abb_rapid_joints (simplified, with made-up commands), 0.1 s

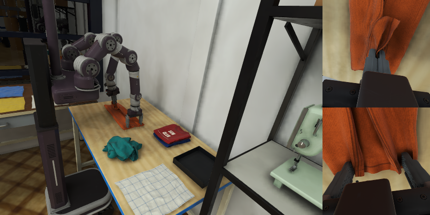R joints -9 43 62 67 -1 9 -80, 383 -137 17, 0 0 -100, 100 0 0, 94. L joints -6 56 16 123 3 -27 -86, 356 160 76, 19 0 -98, -98 0 -19, 5. Torso joints 838. Base. Camera -194 -1191 711, 55 72 -41, 82 -56 11
T_ROB_R: MoveAbsJ [-9.2,42.9,62.0,66.5,-1.1,8.8,-79.6], v10, fine, tool0;
T_ROB_R: g_MoveTo 94.0;
T_ROB_L: MoveAbsJ [-6.5,56.0,16.2,123.4,2.7,-26.6,-86.0], v10, fine, tool0;
T_ROB_L: g_MoveTo 5.1;
Set_torso [838.2];
Set_base [0.0,0.0,0.0];

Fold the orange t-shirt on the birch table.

T_ROB_R: MoveAbsJ [-9.1,43.2,62.0,66.4,-1.1,8.8,-79.6], v20, fine, tool0;
T_ROB_L: MoveAbsJ [-5.7,54.4,12.4,120.9,2.6,-15.5,-86.8], v200, fine, tool0;
T_ROB_L: g_MoveTo 7.0;
Set_base [-0.1,0.0,0.0];
